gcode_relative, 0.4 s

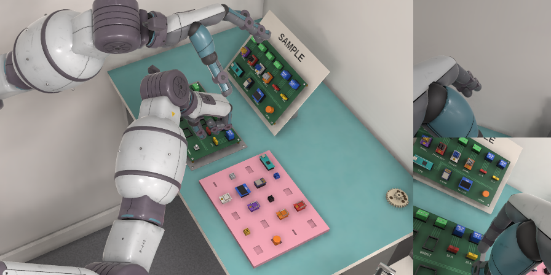R 778 -197 899, 3 4 -100, 84 -55 0, 6, tips 22 39 153, 24 77 155, 8 55 92. L 709 -326 1266, 21 -72 -66, -97 -10 -21, 119, tips 21 14 152, 30 -130 154, 6 -130 154. Base. Camera 35 -747 1988, 51 38 -77, 60 -80 0

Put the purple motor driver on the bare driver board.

T1 G91 G1 X-0.1 Y0.2 Z-0.3 A0.0 B0.0 C0.0 S55.3
T1 M100 (thumb) -0.2 -36.4 2.6
T1 M100 (index) -2.0 41.5 0.7
